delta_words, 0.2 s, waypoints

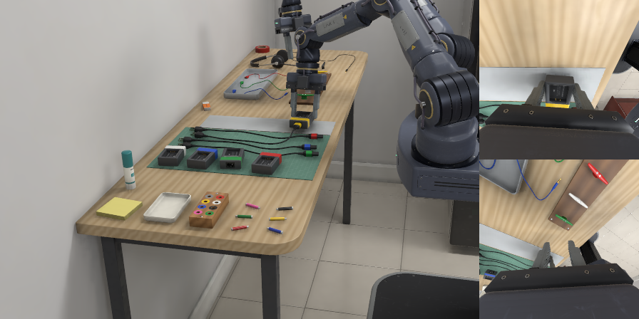R 162 524 2030, 10 96 -24, 93 0 38, 36. L 165 651 1818, -9 97 -24, 93 0 -36, 54. Base. Camera 1484, -2 40 92, 100 4 0

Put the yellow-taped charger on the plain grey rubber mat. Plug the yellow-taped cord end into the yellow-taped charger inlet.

R right 0 L down 7 tipaway 0 close 10 B500500500
